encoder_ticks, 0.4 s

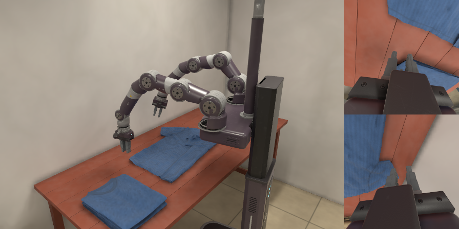R joints -1 38 52 43 0 29 -109, 612 -175 1000, 31 0 -95, 89 36 29, 23. L joints 6 72 -6 78 0 36 -96, 557 239 940, 0 0 -100, -100 -1 0, 24. Torso joints 861. Base. Camera -338 1250 1690, 47 -80 -38, -87 -50 -2
2031,2483,2638,2536,2043,2377,808,23,2115,2868,1980,2940,2052,2452,959,24,861,0,0,2048

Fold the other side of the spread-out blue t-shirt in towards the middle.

2031,2463,2650,2551,2043,2368,807,23,2115,2856,1984,2958,2052,2440,958,23,861,43,1,2073
